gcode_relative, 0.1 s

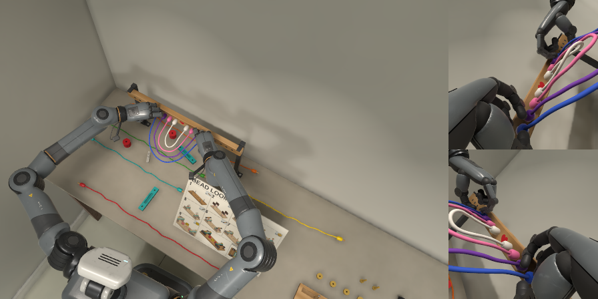R 671 45 264, 47 36 -81, 59 56 59, 8, tips 17 29 108, 25 63 109, 6 44 75, -13 40 67. L 687 252 271, 61 -29 -73, -36 72 -59, 6, tips 17 -30 108, 25 -63 109, 6 -44 75, -13 -40 66. Base. Camera 93 -249 1465, 43 14 -89, 43 -90 7

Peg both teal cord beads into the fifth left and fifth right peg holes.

T1 G91 G1 X-1.4 Y-0.6 Z1.5 A0.0 B0.0 C0.0 S7.2
T2 G91 G1 X0.2 Y1.1 Z1.6 A0.0 B0.0 C0.0 S6.2
